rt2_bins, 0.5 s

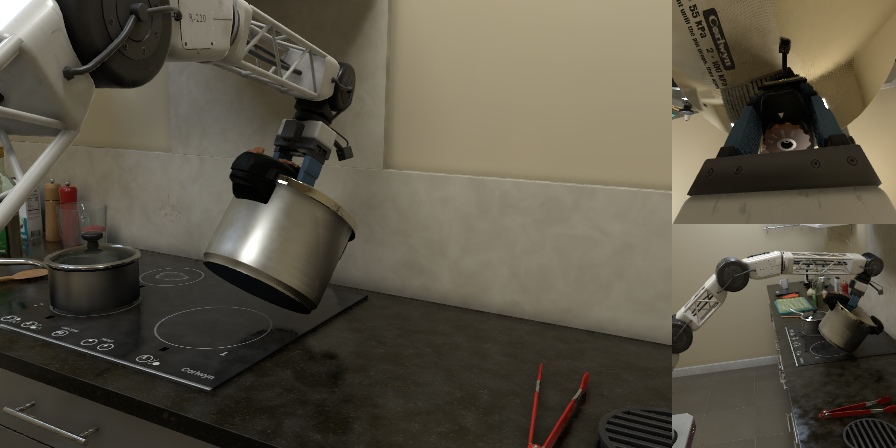R 1020 191 277, -45 9 -89, -18 -98 -1, 61. Camera 89 -420 421, 86 48 -20, 49 -87 2

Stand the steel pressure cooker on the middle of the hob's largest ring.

0 126 182 121 132 128 129 115
